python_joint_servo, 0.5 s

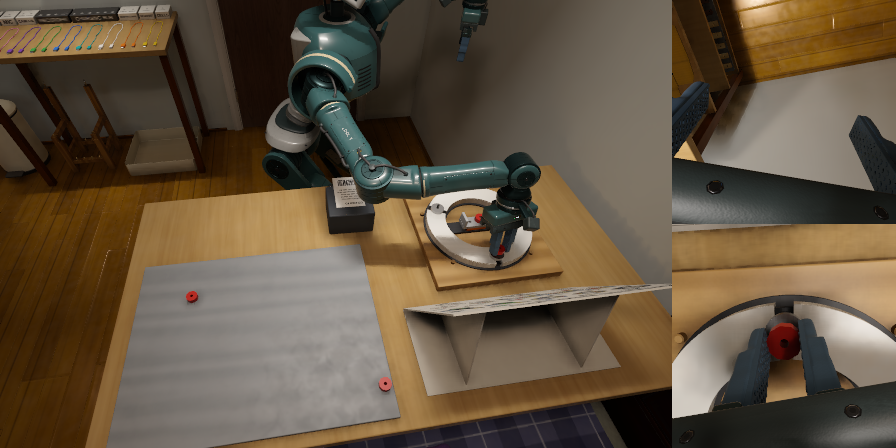R joints 74 53 -62 72 -117 96 69, 562 -450 75, 12 -19 -97, -83 -56 0, 23. L joints 126 40 -96 105 -59 99 -114, 389 150 266, 0 0 -100, 0 100 0, 110. Torso joints 258. Base. Camera 321 -1083 792, -16 63 -76, 96 27 1
right.servo_j([1.287, 0.927, -1.081, 1.249, -2.037, 1.683, 1.203])
right.gripper.move(0.023)
left.servo_j([2.194, 0.700, -1.680, 1.840, -1.033, 1.727, -1.983])
left.gripper.move(0.110)
torso.move(0.258)
base.move(0.000, 0.000, 0.000)

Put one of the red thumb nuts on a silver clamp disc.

right.servo_j([1.284, 0.927, -1.081, 1.250, -2.037, 1.679, 1.204])
right.gripper.move(0.033)
